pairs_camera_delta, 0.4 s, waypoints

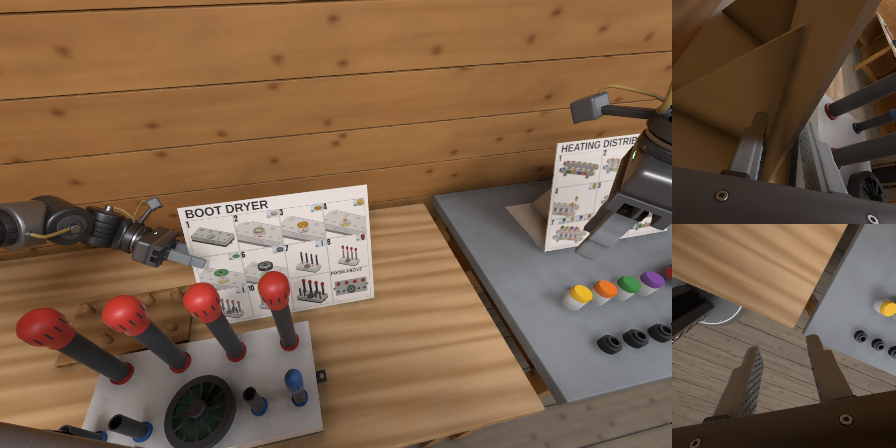R 319 16 360, 0 69 73, 66 -55 52, 40. L -306 81 665, 90 36 26, 17 26 -95, 30. Base. Camera 695, 0 -69 -73

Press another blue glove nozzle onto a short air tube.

R: position x=+0 y=+0 z=+0 | L: position x=-19 y=-8 z=-6 rotation rx=+0.1 ry=+0.1 rz=+0.0 grip=+18 | base forward=+0 left=+0 turn_left=+0.0
